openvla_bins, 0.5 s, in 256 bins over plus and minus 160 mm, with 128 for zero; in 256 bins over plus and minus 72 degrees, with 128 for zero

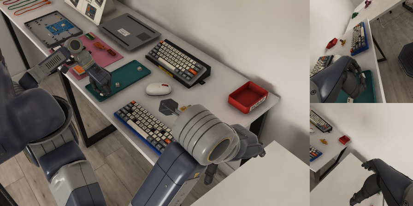R 152 125 645, 5 70 71, 74 -50 45, 96, tips 15 -12 123, 21 106 124, 4 106 125, -13 107 122, -28 104 102. L -225 -39 1321, 6 70 71, -87 -32 38, 3, tips 18 -33 107, 18 -58 108, 7 -43 66, -9 -40 58, -21 -40 53. Base. Camera 920, -5 -70 -71

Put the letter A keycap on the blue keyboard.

128 128 128 128 128 128 255 128 128 128 128 128 128 128 128 128 128 128 128 128 128 128 157 131 92 131 168 169 0 128 128 128 128 128 128 128 127 127 127 127 128 128 127 127 128 128 128
